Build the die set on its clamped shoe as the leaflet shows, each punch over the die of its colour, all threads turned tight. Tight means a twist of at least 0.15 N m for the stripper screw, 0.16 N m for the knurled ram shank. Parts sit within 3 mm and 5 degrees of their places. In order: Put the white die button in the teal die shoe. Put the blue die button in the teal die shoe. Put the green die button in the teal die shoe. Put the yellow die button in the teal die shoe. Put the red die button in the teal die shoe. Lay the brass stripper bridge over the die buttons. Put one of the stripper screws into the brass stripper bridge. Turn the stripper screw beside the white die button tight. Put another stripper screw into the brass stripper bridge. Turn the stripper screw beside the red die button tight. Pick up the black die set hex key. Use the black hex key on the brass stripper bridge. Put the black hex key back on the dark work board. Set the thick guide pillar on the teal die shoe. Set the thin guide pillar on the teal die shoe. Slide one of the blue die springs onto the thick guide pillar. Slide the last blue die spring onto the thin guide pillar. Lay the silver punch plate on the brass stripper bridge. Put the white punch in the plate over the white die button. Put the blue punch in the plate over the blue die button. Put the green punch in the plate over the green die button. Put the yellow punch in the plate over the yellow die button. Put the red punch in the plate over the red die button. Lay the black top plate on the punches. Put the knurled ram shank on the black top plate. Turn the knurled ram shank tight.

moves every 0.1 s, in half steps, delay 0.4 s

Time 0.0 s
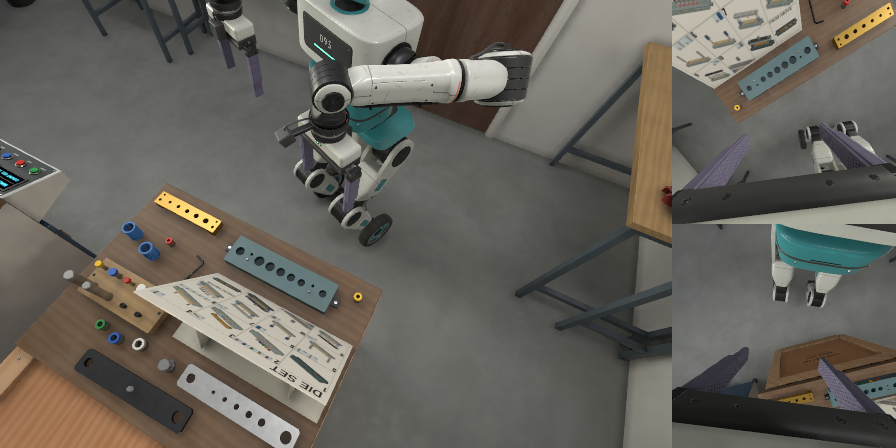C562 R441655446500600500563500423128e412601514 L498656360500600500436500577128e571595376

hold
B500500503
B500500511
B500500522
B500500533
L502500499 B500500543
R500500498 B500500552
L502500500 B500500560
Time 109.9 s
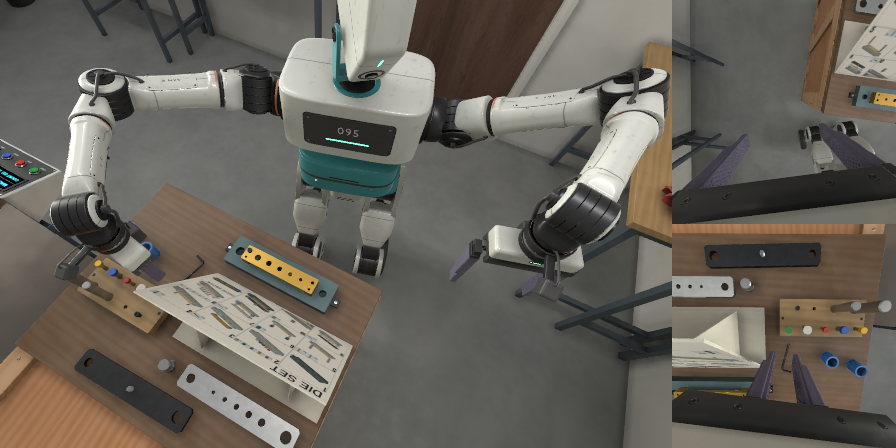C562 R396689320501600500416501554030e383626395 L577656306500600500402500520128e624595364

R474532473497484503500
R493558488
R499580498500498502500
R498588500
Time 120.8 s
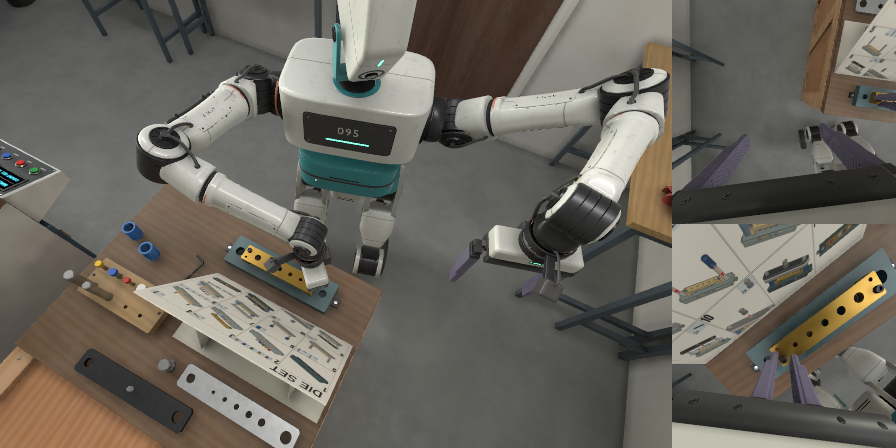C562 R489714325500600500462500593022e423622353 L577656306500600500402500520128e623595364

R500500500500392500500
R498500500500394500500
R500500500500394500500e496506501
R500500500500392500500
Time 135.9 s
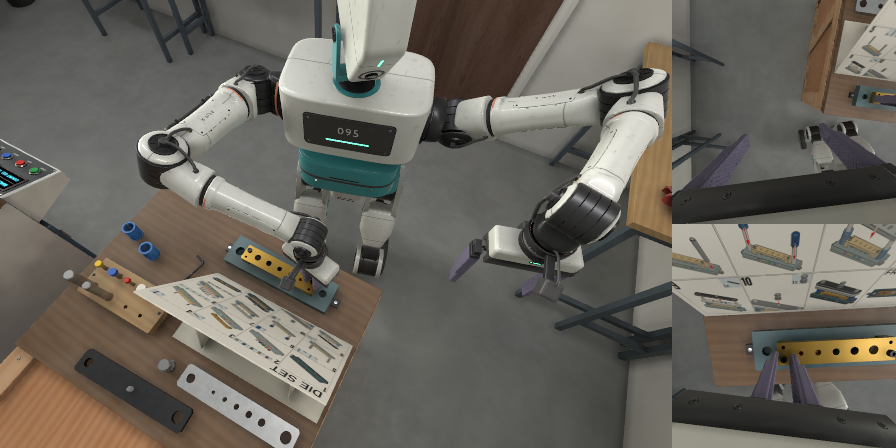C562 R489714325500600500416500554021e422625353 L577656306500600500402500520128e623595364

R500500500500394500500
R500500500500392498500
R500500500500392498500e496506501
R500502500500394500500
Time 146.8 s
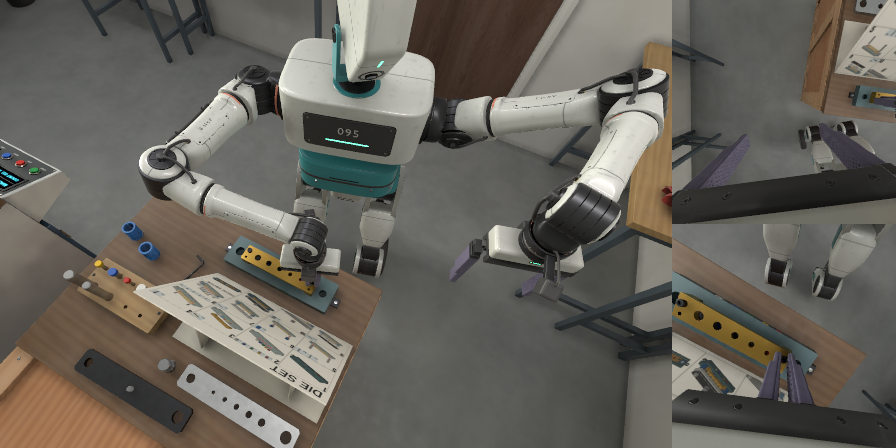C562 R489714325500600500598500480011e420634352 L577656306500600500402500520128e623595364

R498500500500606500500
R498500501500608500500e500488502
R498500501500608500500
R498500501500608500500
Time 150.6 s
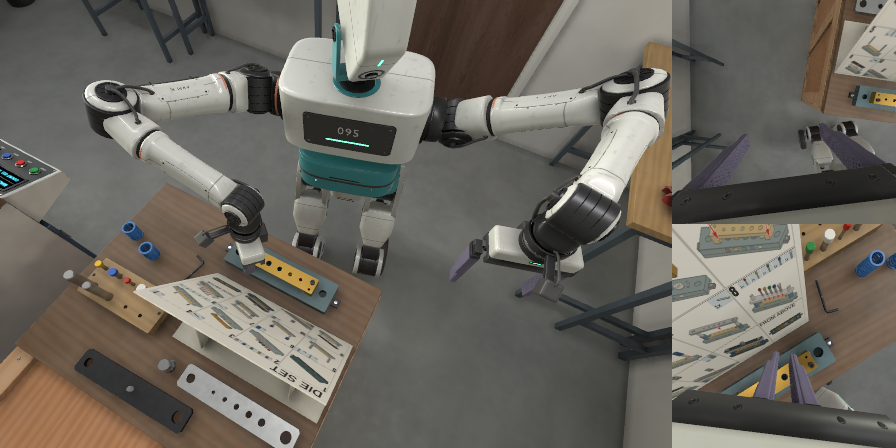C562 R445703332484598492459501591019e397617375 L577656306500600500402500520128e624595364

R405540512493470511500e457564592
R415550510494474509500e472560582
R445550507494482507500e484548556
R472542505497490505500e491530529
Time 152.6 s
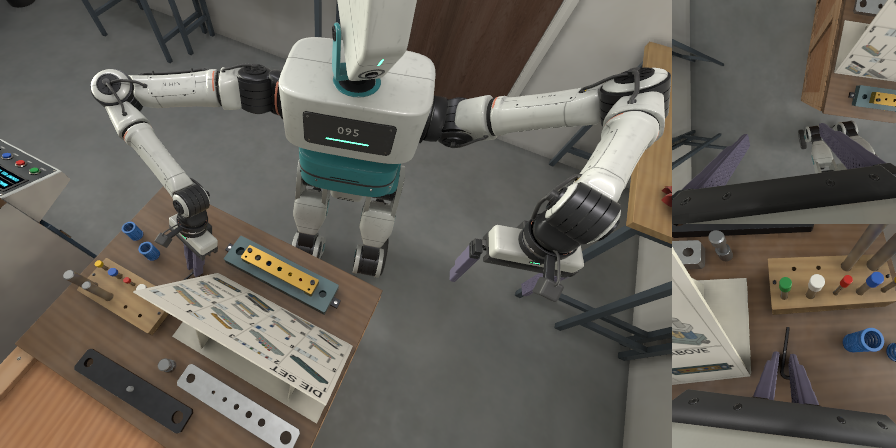C562 R406727337477594474424500565018e377639410 L577656306500600500402500520128e624594364

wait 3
R504480501500502498500
R511458505503504497500
R529440515511510490500
R553434527518518484500
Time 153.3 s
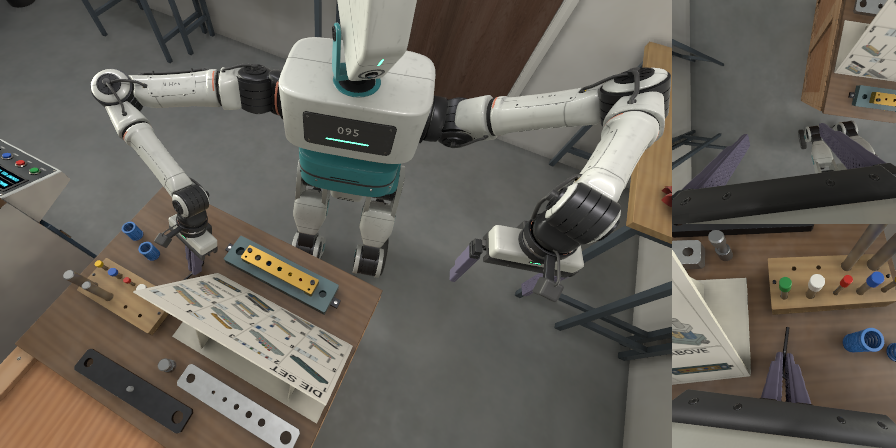C562 R406727337478594474424500565006e377639411 L577656306500600500402500520128e624595364

R574440535525524475500
R586448535528528468500
R596454530530532462500
R602458523531534458500
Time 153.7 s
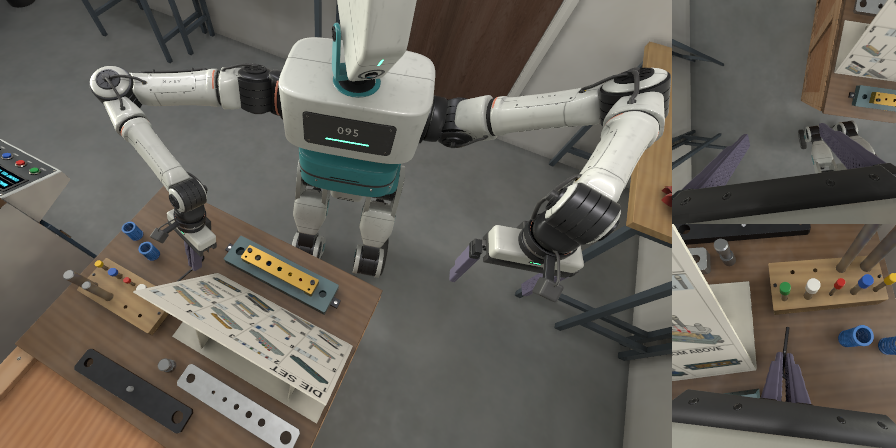C562 R409719339480596478427501568006e377637411 L577656306500600500402500520128e624595364

R606462512528536453500e512486468
R610466498524538450500
R611470484521538447500
R608476471520538445500
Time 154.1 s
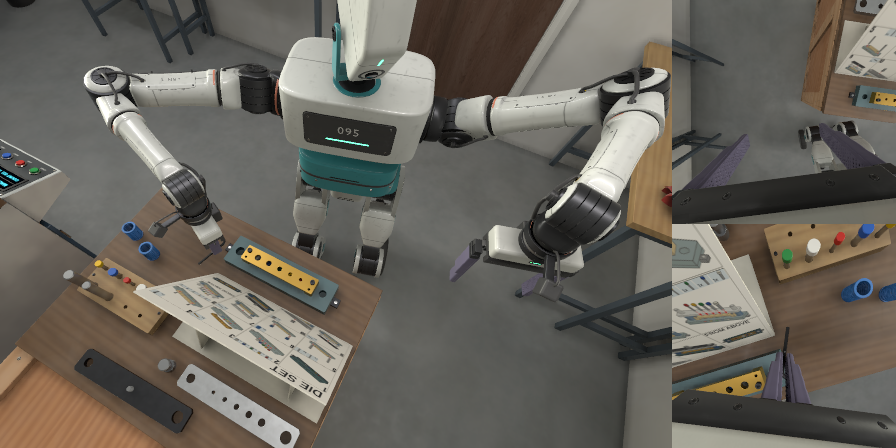C562 R427707346500600499443501582006e379632404 L577656306500600500402500520128e624594364

R601482457513538446500
R590490450508536450500
R566504458505528462500
R538514470502518476500
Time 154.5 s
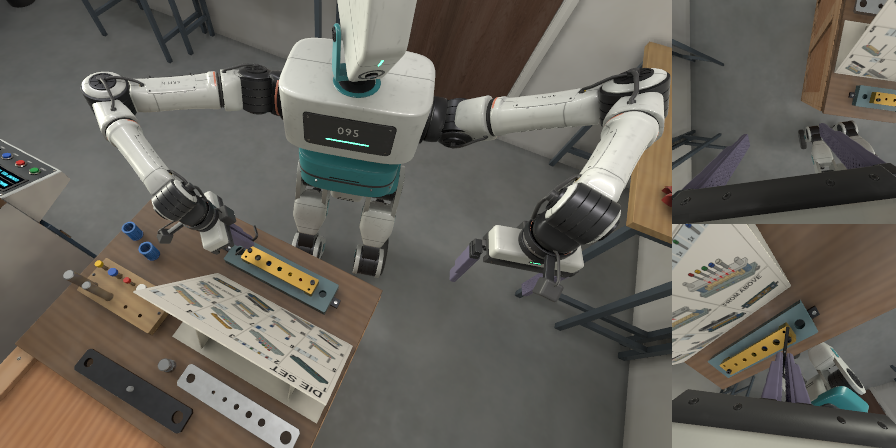C562 R451699346537592513468500595006e381631398 L577656306500600500402500520128e624595364

R516512483
R504504493499504498500
hold
R500502502500500500500
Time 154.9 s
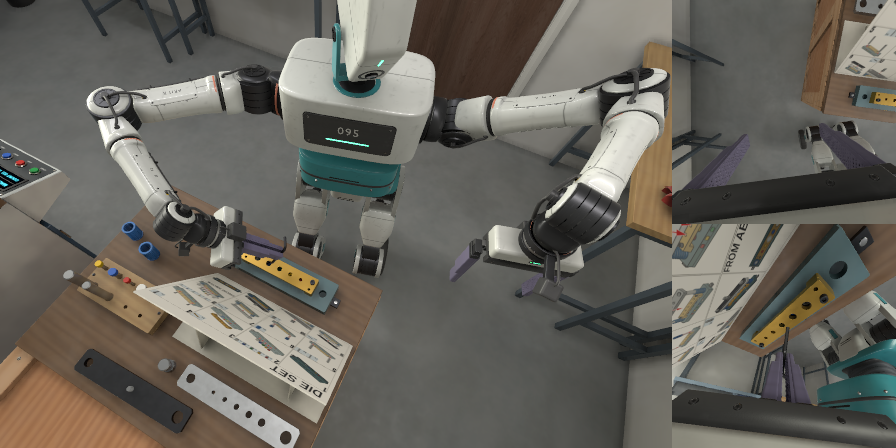C562 R470697337569572507492499600006e382638394 L577656306500600500402500520128e624595364

hold
R500508500
R500514500
R498516500
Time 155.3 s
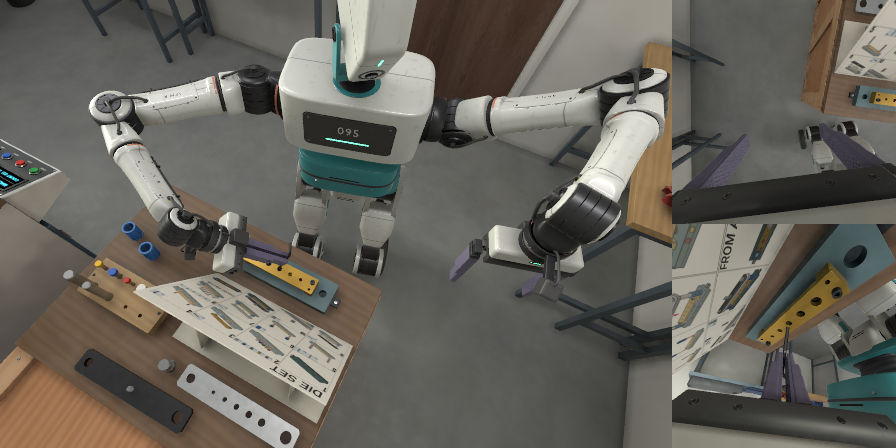C562 R472698335573568503496499600006e382639394 L577656306500600500402500520128e624595364

R496514501
R490506500
R482502500
R478500499
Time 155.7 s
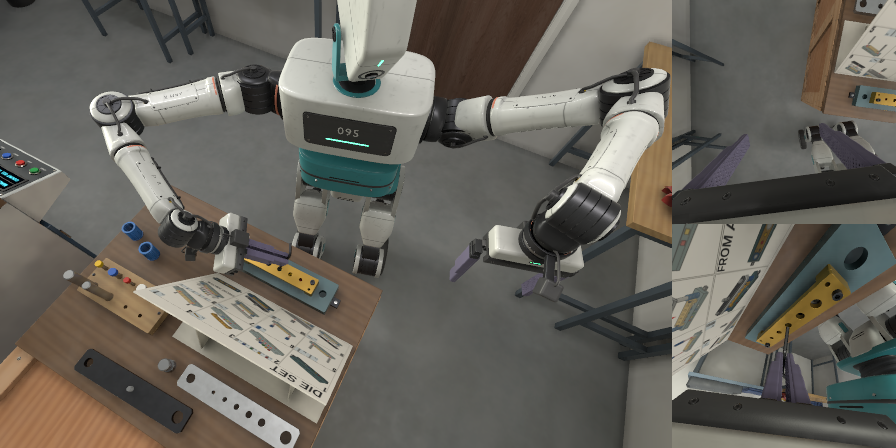C562 R472700335573568504496499600006e382640394 L577656306500600500402500520128e624595364

R476498498500500500500
R476498498
R480502499
hold
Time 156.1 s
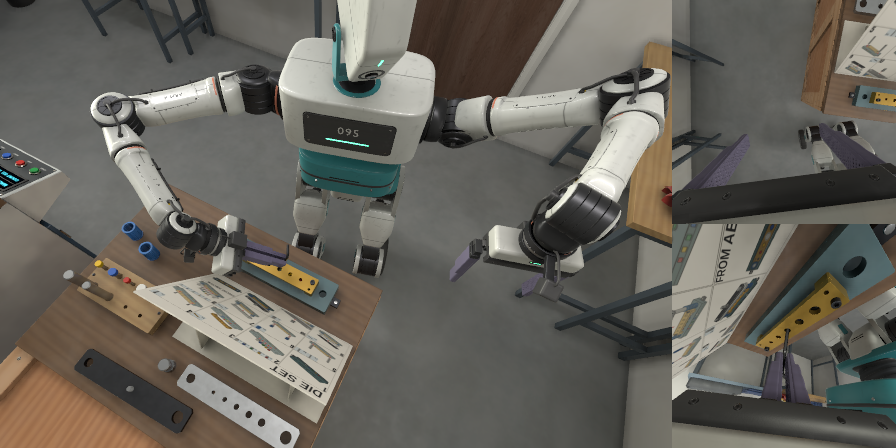C562 R470702335573568504496499600006e381641395 L577656306500600500402500520128e624595364

R500502500
R502506500
R502512500
R500520502496500499500e502500500
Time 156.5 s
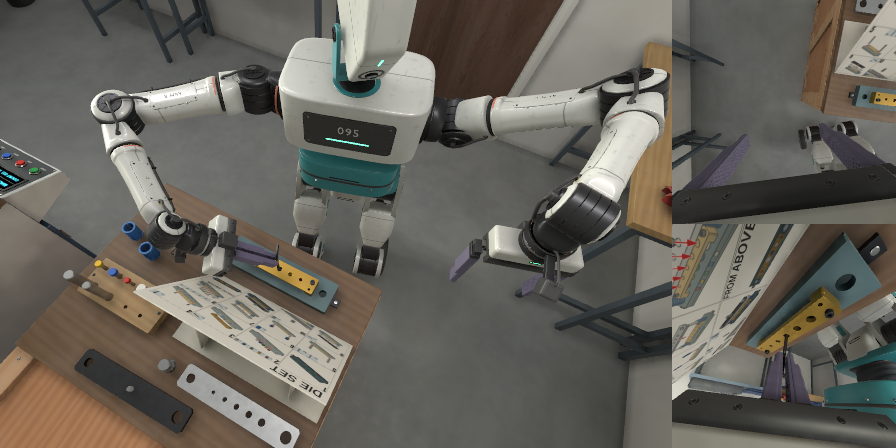C562 R465702335573568504496499600006e380641397 L577656306500600500402500520128e624595364

R500526502492500500500
R499524504488500499500
R501522506486500499500
R501516506484500500500
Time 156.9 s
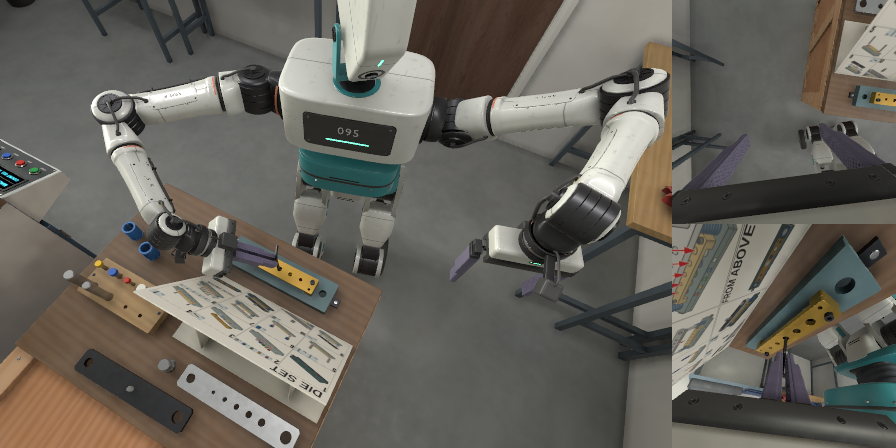C562 R465703335573568504496499600006e381642397 L577656306500600500402500520128e624595364

R499508504485500501500
R500504502
hold
hold
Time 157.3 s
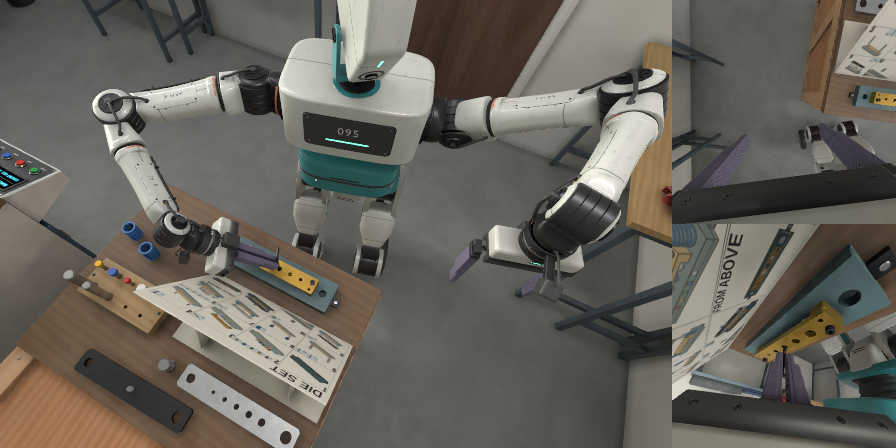C562 R465709335573568498495508600006e380643400 L577656306500600500402500520128e623595364

hold
hold
R500500502500500500513
hold
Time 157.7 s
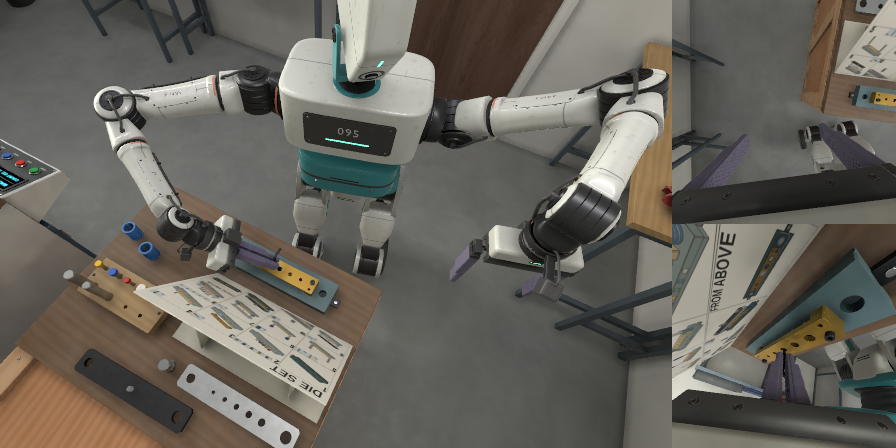C562 R465710336573568494496514599005e379643403 L577656306500600500402500520128e623595364

hold
hold
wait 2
R496498499
R482484500
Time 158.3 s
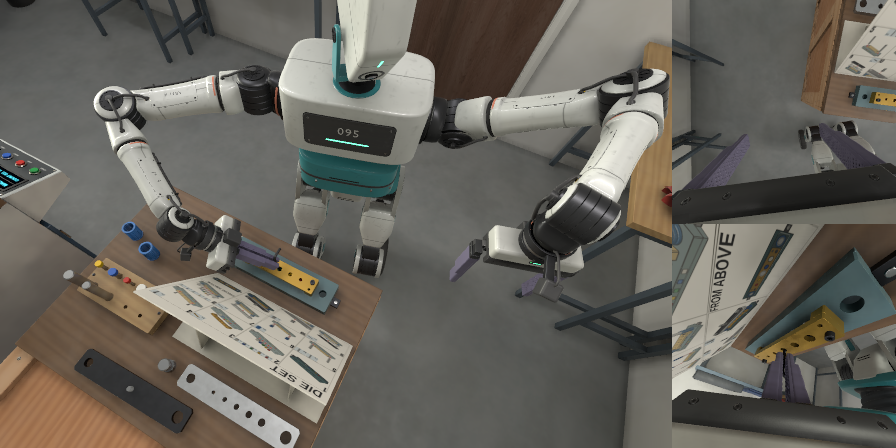C562 R465710336573568494496514599015e379643403 L577656306500600500402500520128e623595364

R468470503500498500500
R469468507501488506500
R479474509501476515511
R493480511498462524500
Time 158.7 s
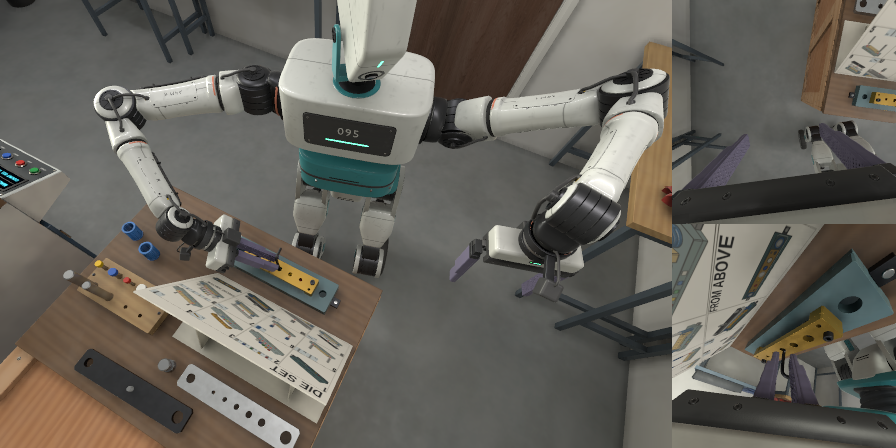C562 R464709336573568494495514599018e379643403 L577656306500600500402500520128e623595364

R501484513496450532500
R505488514491444537500
R505490512487440538500
R508490510481438536500e542456430
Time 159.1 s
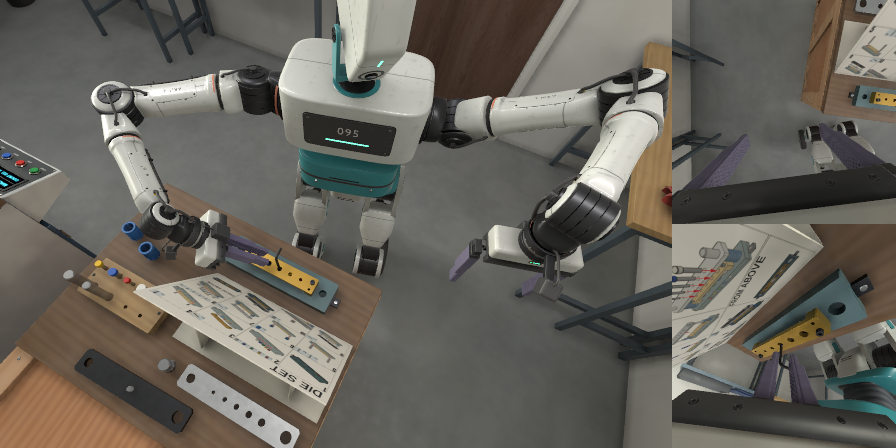C562 R458703338568573503482513597018e379641403 L577656306500600500402500520128e623595364

R509492506477438536500e541454442
R509492504474438531500e538460454
R512492501471438526500
R513494497466438523500
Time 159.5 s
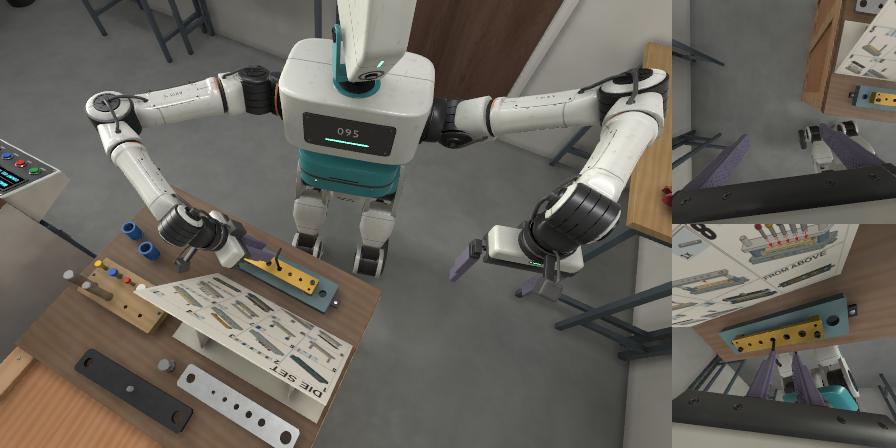C562 R460700340540589520439510579029e385634388 L577656306500600500402500520128e623595364

R515496496465440518500
R516498494468448513500
R515502496473458508500
R514506495481468504500
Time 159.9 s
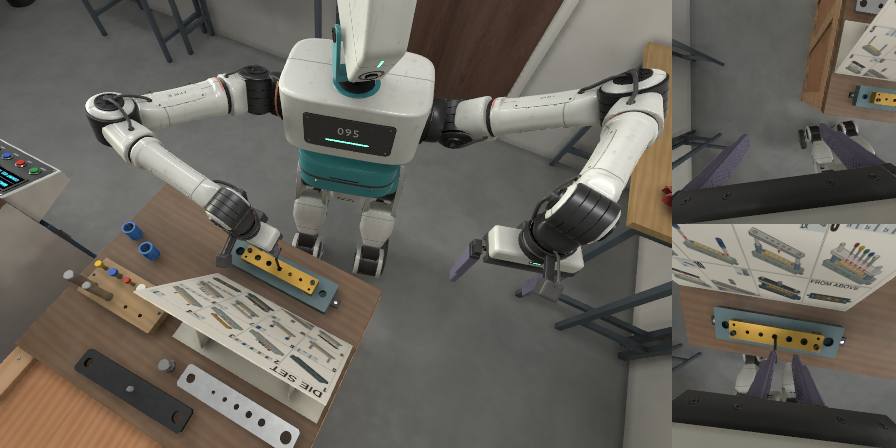C562 R462699341510599511409505540029e393625377 L577656306500600500402500520128e623595364

R509510496485478501500
R505508497492488500500
R502504500
hold
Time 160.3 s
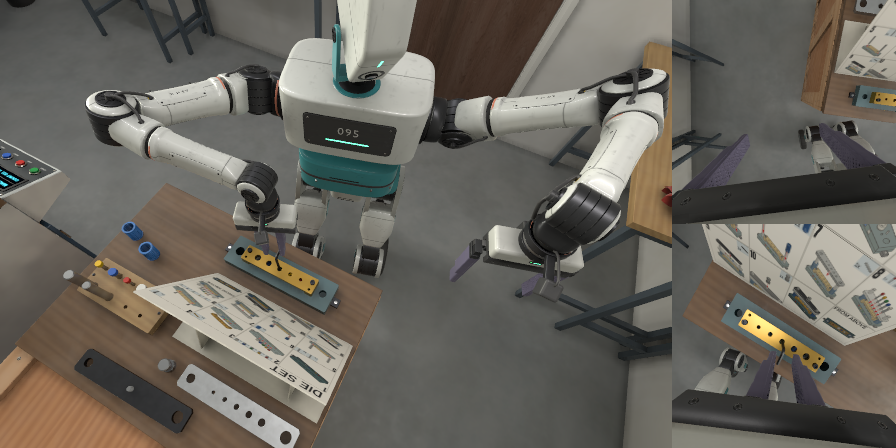C562 R465698340500600490400500503029e396622375 L577656306500600500402500520128e623595364

hold
R498506500502506499500
R499512498501514494500
R500514498502520492500e495504505
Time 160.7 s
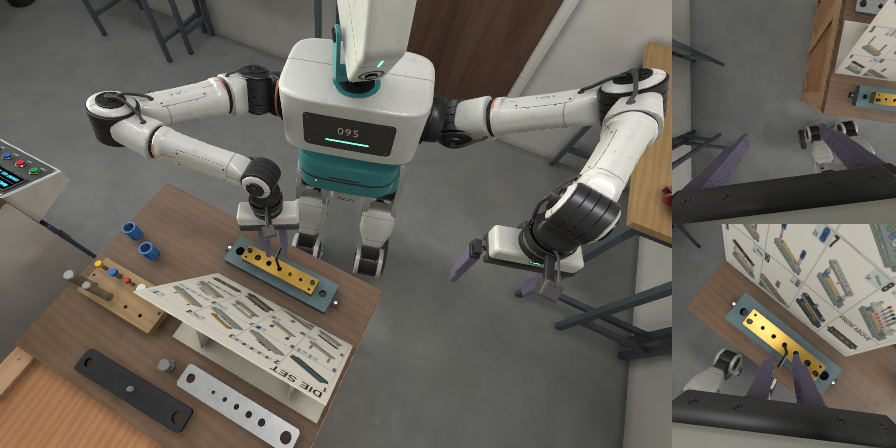C562 R466700339501599485400500495029e396622375 L577656306500600500402500520128e623595364

R500514498502520492500
R500512498502520492500
R499514498502522492500
R499516496500522492500
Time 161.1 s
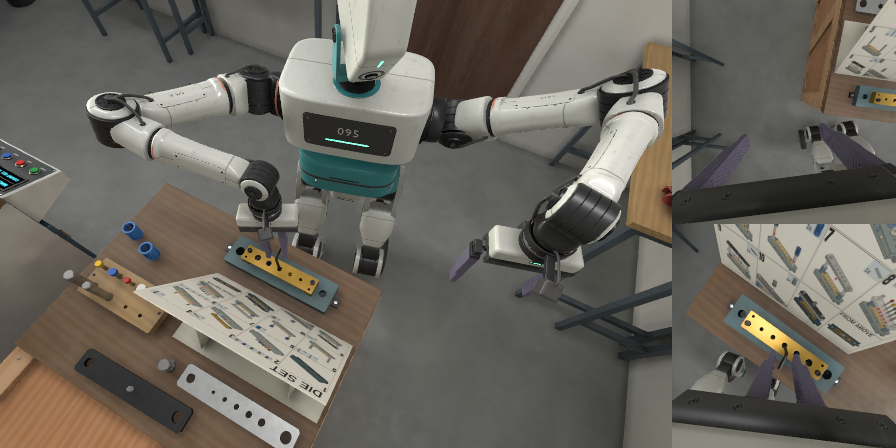C562 R466702339502599486400503502029e395623375 L577656306500600500402500520128e623595364

R501520496500522492500
R503526497499518494500
R503528495499512496500
R502518499
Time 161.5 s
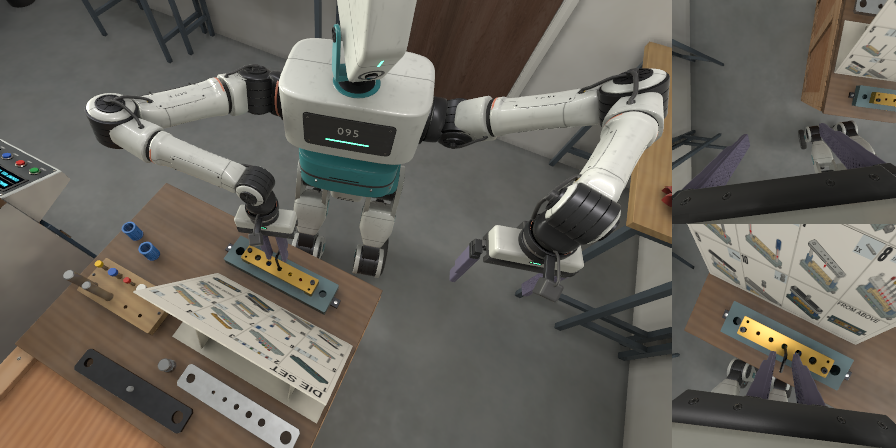C562 R466705339506599486402508518029e394625376 L577656306500600500402500520128e623595364

R500506500
hold
R500500500500500500470
hold
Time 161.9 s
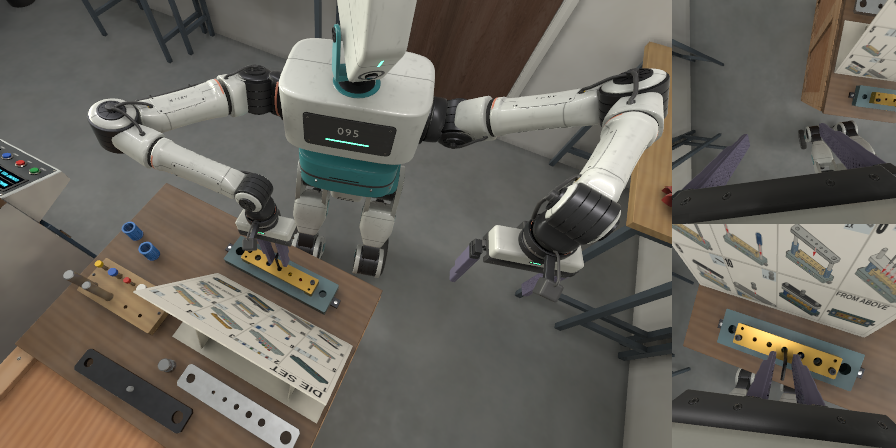C562 R467710338509599485405513530029e393629376 L577656306500600500402500520128e623595364

hold
hold
hold
hold
hold
